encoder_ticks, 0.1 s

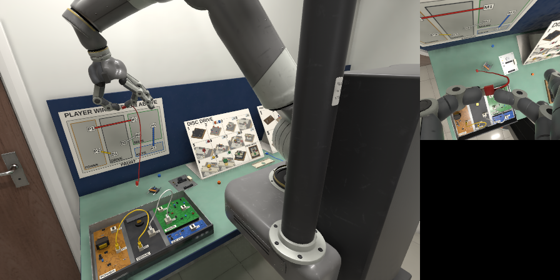R joints -65 27 -36 78 -30 88 112, 575 319 1229, 26 -21 -94, -25 -96 15, 16, tips 0 -24 159, 30 95 176, 0 16 160, -30 95 176. Torso joints 801. Base. Camera -227 402 1380, 82 -44 -37, -49 -87 -5
1309,2351,1643,2935,1712,3047,3320,16,0,-24,159,30,95,176,0,16,160,-30,95,176,801,0,0,2048

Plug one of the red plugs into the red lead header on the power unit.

1263,2300,1632,3004,1670,3058,3347,2,0,-15,155,30,96,176,0,5,156,-30,96,176,801,0,0,2048
